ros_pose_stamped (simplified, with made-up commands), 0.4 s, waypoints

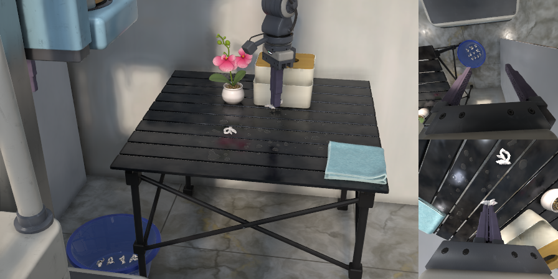R 693 -495 512, 0 0 -100, 82 57 0, 0. L 496 79 599, 0 0 -100, 0 100 0, 80. Camera -544 -572 1063, 87 17 -47, 19 -98 -1
right_pose: {position: {x: 0.6929, y: -0.4948, z: 0.5115}, orientation: {x: 0.462, y: 0.887, z: -0.001, w: 0.001}}
right_gripper: {position: 0.0000}
left_pose: {position: {x: 0.4962, y: 0.0794, z: 0.5989}, orientation: {x: 0.000, y: -1.000, z: 0.000, w: 0.000}}
left_gripper: {position: 0.0800}

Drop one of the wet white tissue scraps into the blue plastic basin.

right_pose: {position: {x: 0.6926, y: -0.4927, z: 0.5124}, orientation: {x: 0.462, y: 0.887, z: -0.001, w: 0.000}}
right_gripper: {position: 0.0005}
left_pose: {position: {x: 0.4965, y: 0.0793, z: 0.5987}, orientation: {x: 0.000, y: -1.000, z: 0.000, w: 0.000}}
